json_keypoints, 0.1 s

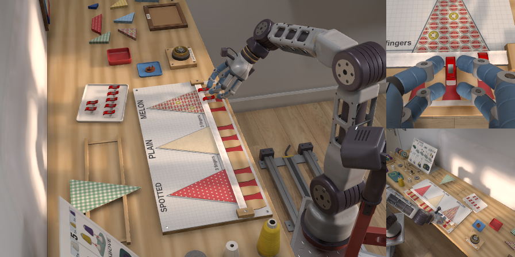R 751 -171 57, 56 35 -75, 53 -85 0, 13, tips 18 -15 147, 18 15 146, -18 15 146, -18 -15 146. Base. Camera 364 1131 1074, 25 -71 -66, -94 -34 1
{"arm": {"points": [684.0, -212.9, 147.0, 742.3, -156.9, 56.7, 759.9, -185.1, 56.8], "thumb": [18.4, -14.6, 147.0], "index": [18.4, 14.7, 146.2], "middle": [-18.4, 14.6, 146.2], "ring": [-18.4, -14.7, 146.2]}, "base": [0.0, 0.0, 0.000]}

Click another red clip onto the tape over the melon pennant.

{"arm": {"points": [684.0, -212.9, 144.0, 744.6, -160.7, 53.7, 757.5, -181.3, 53.8], "thumb": [18.4, -8.6, 146.1], "index": [18.4, 10.7, 146.2], "middle": [-18.4, 10.6, 146.2], "ring": [-18.4, -10.7, 146.2]}}
